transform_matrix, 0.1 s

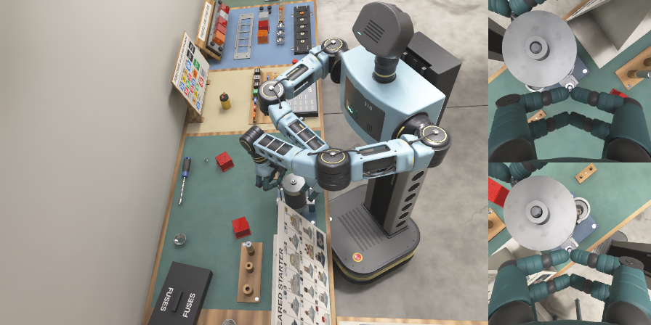R 336 53 956, 12 -29 -95, -93 -38 0, 0, tips 19 -8 109, 19 8 109, -19 5 108, -19 -6 108. L 439 -32 955, -12 28 -95, 92 38 -1, 0, tips 19 8 109, 19 -8 109, -19 -6 107, -19 6 107. Base. Camera 696 677 2124, -14 -59 -80, -89 42 -16
right matrix: 0.360 -0.926 0.116 0.336 -0.880 -0.378 -0.288 0.053 0.310 0.001 -0.951 0.956; gripper: 0.000; thumb: 0.019 -0.008 0.109; index: 0.019 0.008 0.109; middle: -0.019 0.005 0.108; ring: -0.019 -0.006 0.108
left matrix: -0.361 0.925 -0.121 0.439 0.881 0.381 0.281 -0.032 0.306 -0.005 -0.952 0.955; gripper: 0.000; thumb: 0.019 0.008 0.109; index: 0.019 -0.008 0.109; middle: -0.019 -0.006 0.107; ring: -0.019 0.006 0.107
base: 0.000 0.000 0.000

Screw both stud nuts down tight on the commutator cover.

right matrix: 0.692 -0.686 0.224 0.329 -0.652 -0.728 -0.213 0.049 0.310 0.002 -0.951 0.955; thumb: 0.019 -0.009 0.109; index: 0.019 0.007 0.109; middle: -0.019 0.005 0.109; ring: -0.019 -0.006 0.109
left matrix: -0.688 0.690 -0.226 0.445 0.658 0.724 0.208 -0.028 0.307 -0.006 -0.952 0.954; thumb: 0.019 0.007 0.109; index: 0.019 -0.009 0.109; middle: -0.019 -0.007 0.107; ring: -0.019 0.005 0.107
